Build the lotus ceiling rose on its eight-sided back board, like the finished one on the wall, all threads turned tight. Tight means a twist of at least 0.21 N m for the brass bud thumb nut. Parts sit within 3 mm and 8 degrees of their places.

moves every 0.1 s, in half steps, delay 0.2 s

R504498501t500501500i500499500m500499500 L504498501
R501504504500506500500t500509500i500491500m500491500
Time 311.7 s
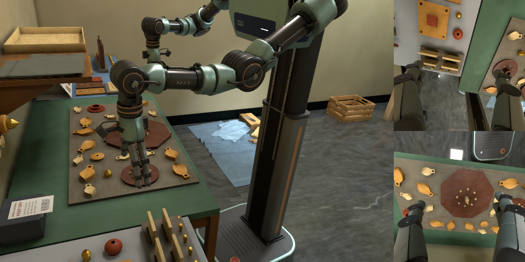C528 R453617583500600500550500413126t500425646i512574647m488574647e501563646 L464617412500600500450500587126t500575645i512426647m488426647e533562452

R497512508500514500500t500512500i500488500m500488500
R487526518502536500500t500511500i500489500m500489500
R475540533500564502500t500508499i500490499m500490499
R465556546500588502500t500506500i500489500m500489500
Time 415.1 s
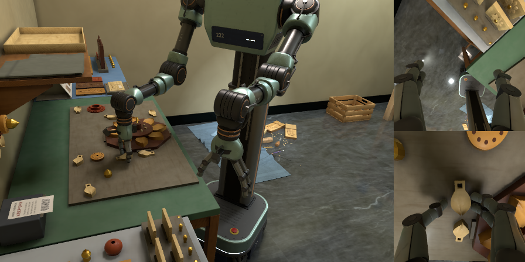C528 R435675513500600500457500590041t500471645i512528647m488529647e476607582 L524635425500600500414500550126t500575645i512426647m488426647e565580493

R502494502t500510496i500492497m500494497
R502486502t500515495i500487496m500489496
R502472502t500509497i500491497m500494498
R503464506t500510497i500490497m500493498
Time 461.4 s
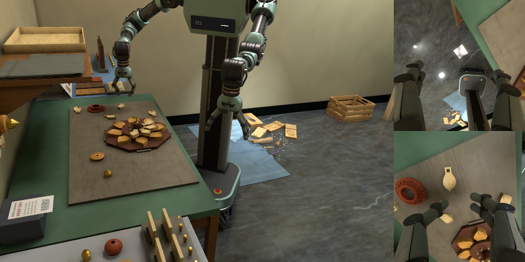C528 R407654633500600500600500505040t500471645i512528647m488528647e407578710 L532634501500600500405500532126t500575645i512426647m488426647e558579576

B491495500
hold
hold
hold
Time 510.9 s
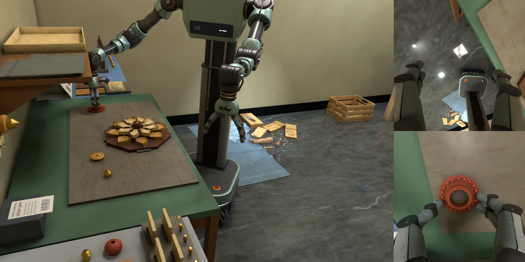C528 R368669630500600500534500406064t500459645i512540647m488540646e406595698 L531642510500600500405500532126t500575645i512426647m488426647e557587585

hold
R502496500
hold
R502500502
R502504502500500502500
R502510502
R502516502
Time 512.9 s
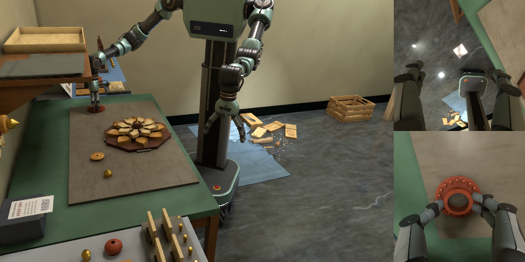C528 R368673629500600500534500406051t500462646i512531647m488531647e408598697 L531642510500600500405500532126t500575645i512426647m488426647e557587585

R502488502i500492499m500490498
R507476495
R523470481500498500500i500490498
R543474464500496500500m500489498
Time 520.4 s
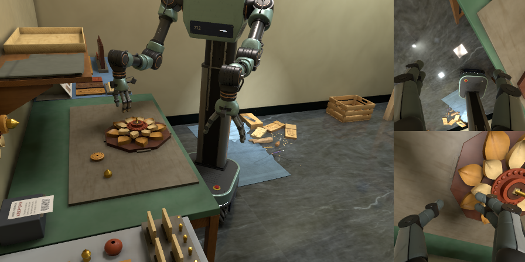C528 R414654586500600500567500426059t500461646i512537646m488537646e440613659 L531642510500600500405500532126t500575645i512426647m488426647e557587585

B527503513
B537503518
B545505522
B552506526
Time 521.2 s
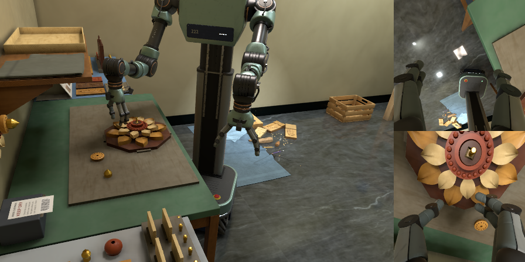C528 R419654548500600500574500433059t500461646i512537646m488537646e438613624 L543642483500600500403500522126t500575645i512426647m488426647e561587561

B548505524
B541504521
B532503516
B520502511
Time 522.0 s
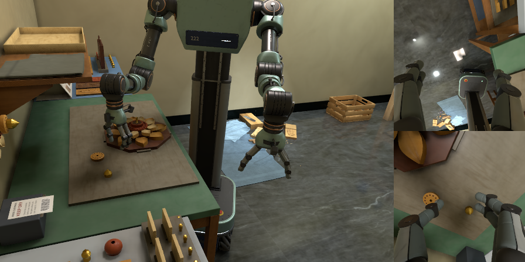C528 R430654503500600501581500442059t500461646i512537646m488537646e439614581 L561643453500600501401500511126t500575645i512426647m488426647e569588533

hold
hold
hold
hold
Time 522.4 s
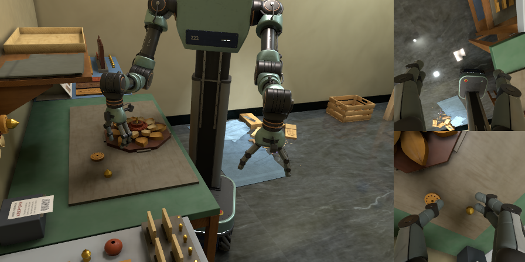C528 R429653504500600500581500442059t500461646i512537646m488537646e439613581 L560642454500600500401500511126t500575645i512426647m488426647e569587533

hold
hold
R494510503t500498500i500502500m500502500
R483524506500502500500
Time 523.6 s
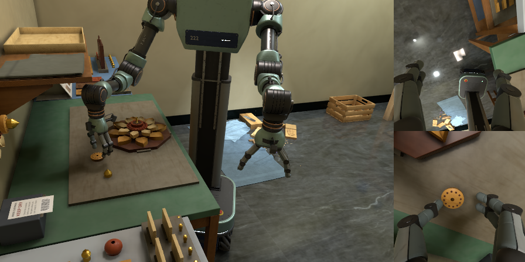C528 R410667509500600500577500437062t500460646i512539646m488539646e425611588 L560642454500600500401500511126t500575645i512426647m488426647e569587533

R502502502
hold
hold
hold
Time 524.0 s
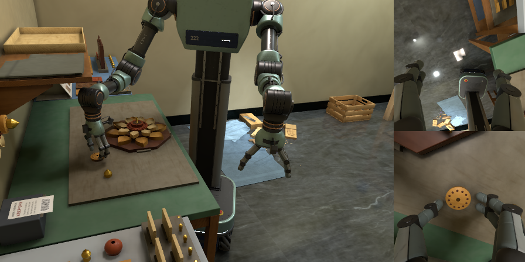C528 R406671510500600500577500436062t500460646i512539646m488539646e424611588 L560642454500600500401500511126t500575645i512426647m488426647e569587533

hold
R504498501
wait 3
R500502502
R500506502
R500512502
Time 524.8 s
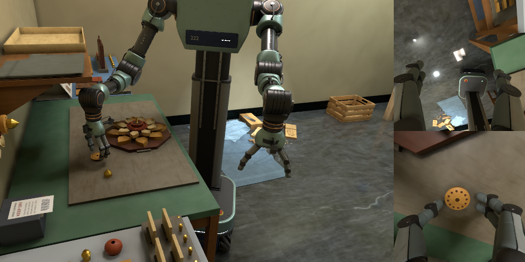C528 R407671510500600500577500436062t500460646i512539646m488539646e425611588 L560642454500600500401500511126t500575645i512426647m488426647e569587533

R500516502
R500514502
R500510502
R502504502
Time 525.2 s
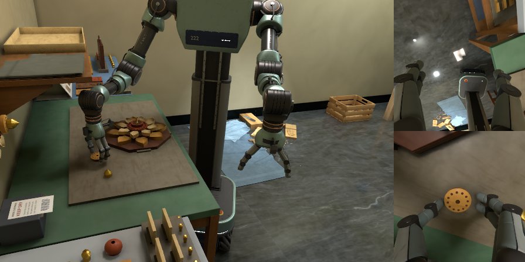C528 R406673510500600500577500436062t500460646i512539646m488539646e425611588 L560642454500600500401500511126t500575645i512426647m488426647e569587533

hold
hold
hold
Rt500509500i500492500m500492500
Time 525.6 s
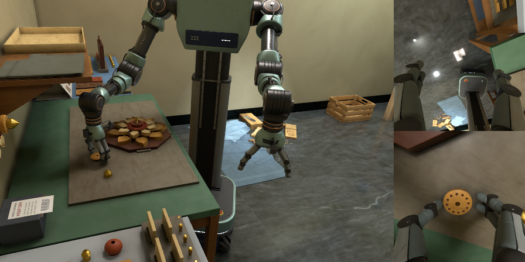C528 R406675510500600500577500436062t500460646i512539646m488539646e426611588 L560642454500600500401500511126t500575645i512426647m488426647e569587533

Rt500512500i500488500m500488500
Rt500512500i500488500m500488500
Rt500503499i500498500m500497500
Rt500509497i500494499m500495499
R500496502t500517494i500488497m500490497
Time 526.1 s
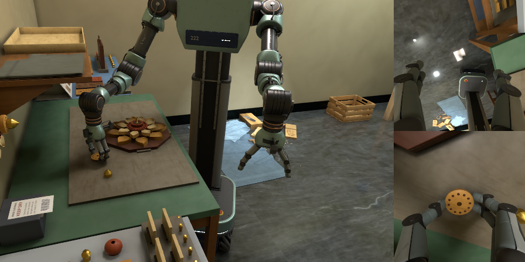C528 R406675510500600500577500436046t500468646i512531647m488530647e426611588 L560642454500600500401500511126t500575645i512426647m488426647e569587533

R501486504t500520494i500485496m500487496
R505474509498498500500t500520494i500483496m500484496
R518466529498492500500t500519495
R531462551500488500500
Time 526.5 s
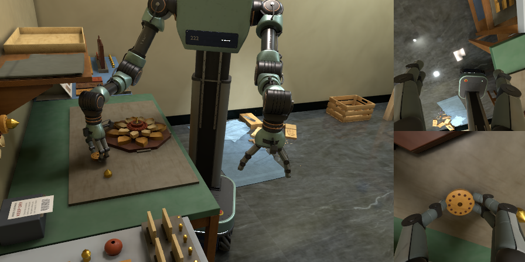C528 R406674510500600500577500436044t500470645i512531646m488531646e425611588 L560642454500600500401500511126t500575645i512426647m488426647e569587533

R546458575500482500500
R556456589500476500500
R561454597500474500500
R563452600502472500500
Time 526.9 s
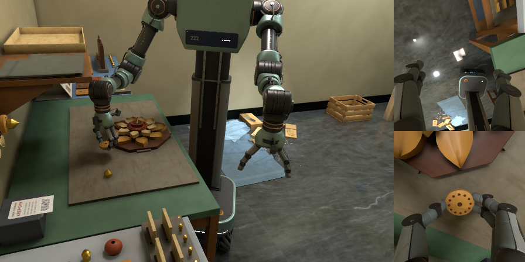C528 R414666523500600499583500445044t500470645i512530646m488530646e423613600 L560642454500600500401500511126t500575645i512426647m488426647e569587533

R561452597502472500500
R561454597502474498500
R555460584500478498500
R543466571500482500500
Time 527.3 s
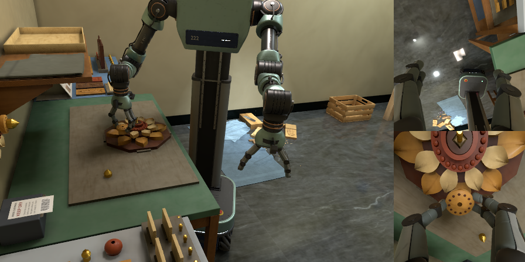C528 R425657541499600499592501461044t500470645i512530646m488530646e420612620 L560642454500600500401500511126t500575645i512426647m488426647e569587533

R526478542502488500500
R512488518
hold
R500500502
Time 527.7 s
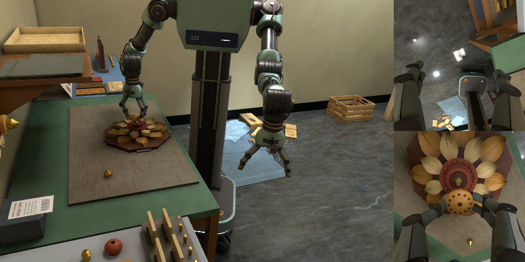C528 R435649556499600499597501474044t500470645i512530646m488530646e418609632 L560642454500600500401500511126t500575645i512426647m488426647e569587533

R500500502500500498500
hold
hold
R502500502
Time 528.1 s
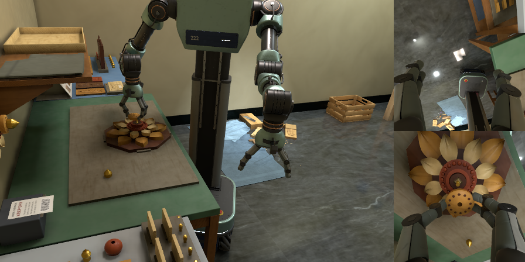C528 R435649556500600500597500474044t500470645i512530646m488530646e417608632 L560642454500600500401500511126t500575645i512426647m488426647e569587533

hold
hold
hold
hold
hold
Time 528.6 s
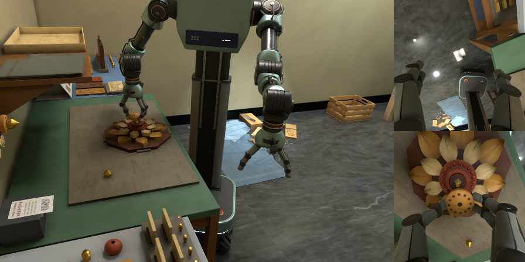C528 R435650556500600500597500474044t500470645i512530646m488530646e417608632 L560642454500600500401500511126t500575645i512426647m488426647e569587533

hold
R500498502
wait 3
R504500515500500502500
R506500529
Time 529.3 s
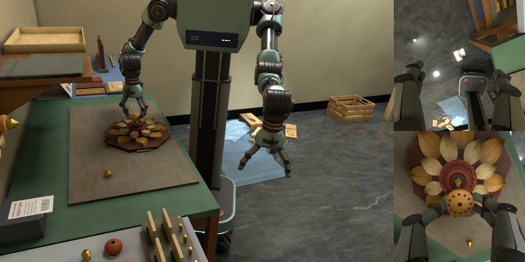C528 R435650556500600500597500474044t500470645i512530646m488530646e417608632 L560642454500600500401500511126t500575645i512426647m488426647e569587533

R507500533
R506500531
R505500521
R502498512
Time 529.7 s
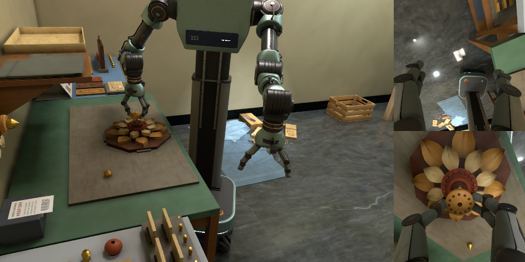C528 R436650562499600500597501474044t500470645i512530646m488530646e415605637 L560642454500600500401500511126t500575645i512426647m488426647e569587533

hold
R502498502
hold
hold
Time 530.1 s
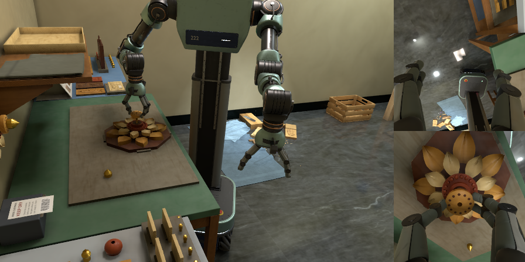C528 R436650564499600500597500474044t500470645i512530646m488530646e413603639 L560642454500600500401500511126t500575645i512426647m488426647e569587533

hold
R500502502
R500504502500500498500
R500506502
R500508502
R502510502
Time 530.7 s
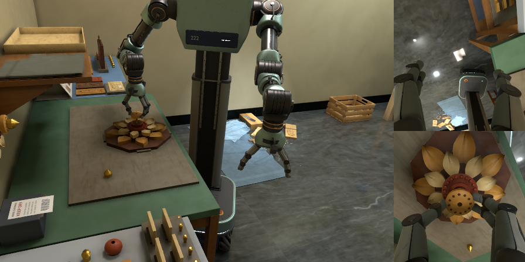C528 R436651564500600500597500474044t500470645i512530646m488530646e413603639 L560642454500600500401500511126t500575645i512426647m488426647e569587533

R502510502
R502510502
R500510502
R500510502
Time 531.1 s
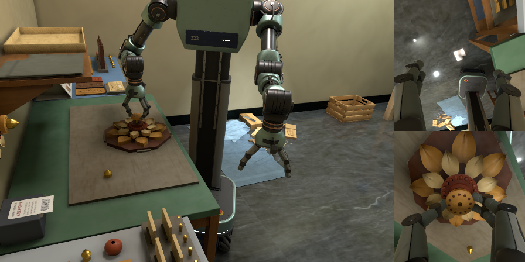C528 R436653564500600500597500474044t500470645i512530646m488530646e415604640 L560642454500600500401500511126t500575645i512426647m488426647e569587533

R502510502
R502510502
R500510500
R500508500
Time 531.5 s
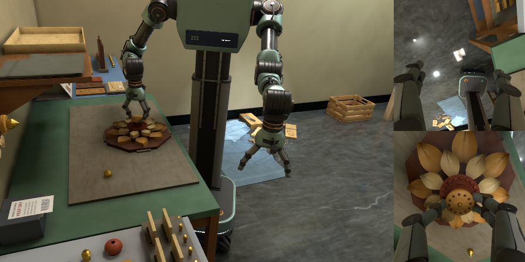C528 R436656564500600500597500474044t500470645i512530646m488530646e418605641 L560642454500600500401500511126t500575645i512426647m488426647e569587533

R500508502
R502506502
R502502502
hold
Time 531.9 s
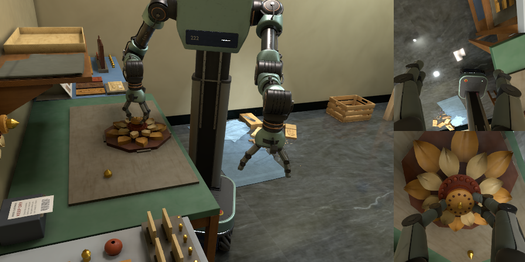C528 R436658564500600500597500474044t500470645i512530646m488530646e420606641 L560642454500600500401500511126t500575645i512426647m488426647e569587533

hold
Rt500513497i500489497m500489498
Rt500504499i500497499m500497499
Rt500499500i500501500m500501500
Rt500498500i500502500m500502500
R500494502t500497500i500503500m500503500
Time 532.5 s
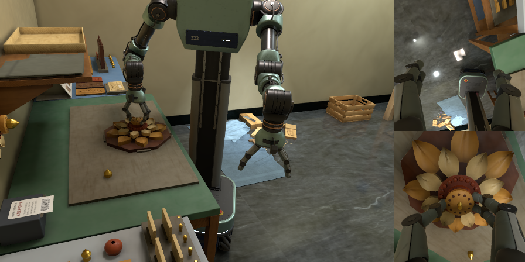C528 R436659564500600500597500474045t500469645i512531646m488530646e420606642 L560642454500600500401500511126t500575645i512426647m488426647e569587533

R500488502t500496500i500504500m500504500
R500478500500498502500t500494500i500506500m500506500
R500470500500494502500
R502468502500478500500
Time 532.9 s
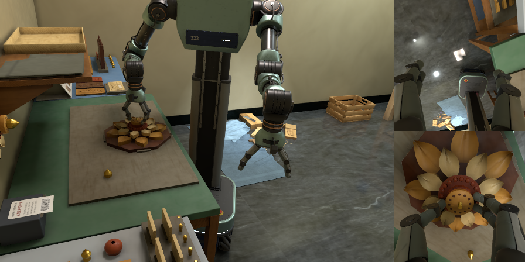C528 R436658564500600500597500474051t500465645i512534646m488533646e419606641 L560642454500600500401500511126t500575645i512426647m488426647e569587533

R502472502500458500500
R502480502500434500500
R500484502502416500500
R502486502502408500500
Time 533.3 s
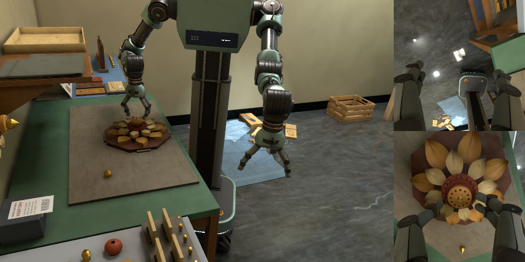C528 R436652564500600500600500491060t500461645i512538646m488538646e415604640 L560642454500600500401500511126t500575645i512426647m488426647e569587533

R502488502500406500500
R500490502500408500500
R500492502500414500500
R502492502500436500500
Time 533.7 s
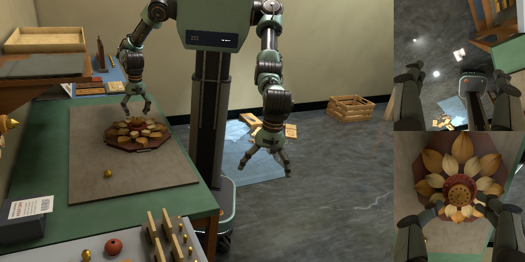C528 R436649564500600500584500554060t500461645i512538646m488538646e412602639 L560642454500600500401500511126t500575645i512426647m488426647e569587533

R502492502500460500500
R500494502500480500500
R500496502
hold
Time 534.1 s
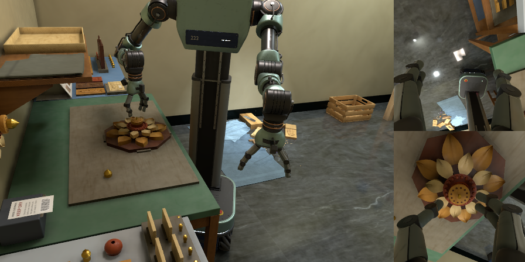C528 R436647564500600500549500587060t500461645i512538646m488538646e411601638 L560642454500600500401500511126t500575645i512426647m488426647e569587533

hold
B499502505
B498507516
B497512527
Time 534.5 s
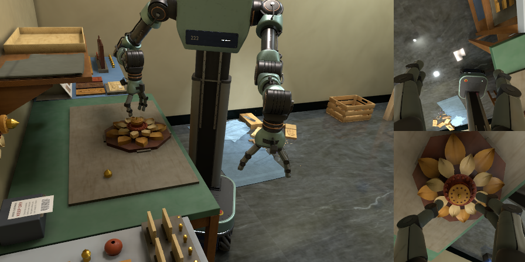C528 R436647564500600500546500589060t500461645i512538646m488538646e410601638 L560642454500600500401500511126t500575645i512426647m488426647e569587533

B497513527
B498508515
hold
hold
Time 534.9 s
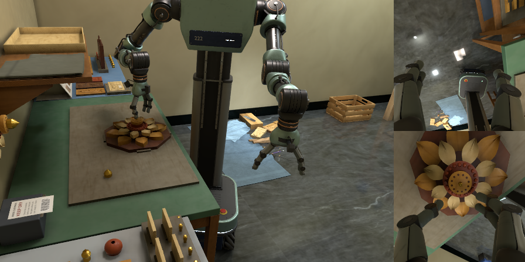C528 R442647560500600500542500591060t500461645i512538646m488538646e413601632 L572642457500600500400500505126t500575645i512426647m488426647e579587537

hold
hold
hold
hold
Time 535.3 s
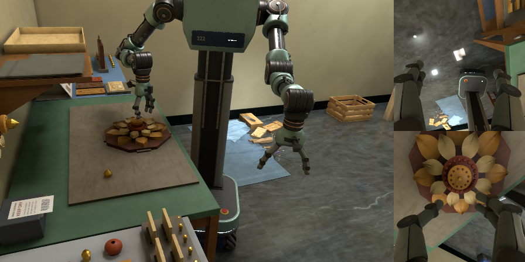C528 R445647559500600500540500591060t500461645i512538646m488538646e414601631 L576642458500600500400500504126t500575645i512426647m488426647e580587537

hold
R500498502
hold
R500500502t500503500i500497500m500497500
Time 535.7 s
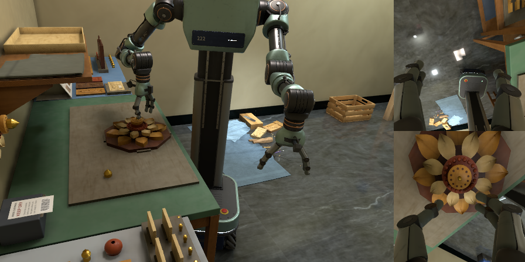C528 R445647559500600500540500591060t500461645i512538646m488538646e414601631 L577642458500600500400500504126t500575645i512426647m488426647e580587537

R506504503500498500500t500511500i500488500m500489500
R515510506500496500500t500504500i500497500m500497500
R531518512500492500500i500499500m500499500
R548526519500486500500t500505500i500495500m500495500
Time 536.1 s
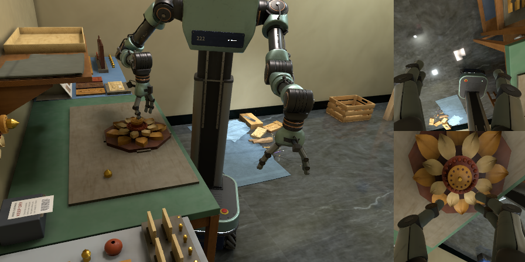C528 R445648559500600500540500592054t500464645i512535646m488535646e415602631 L576642458500600500400500504126t500575645i512426647m488426647e580587537

R556528520500484500500t500505500i500496500m500496500
R552530519500486500500i500496500m500495500
R534528515500490502500t500503500i500498500
R515526508t500511498i500492499m500492499
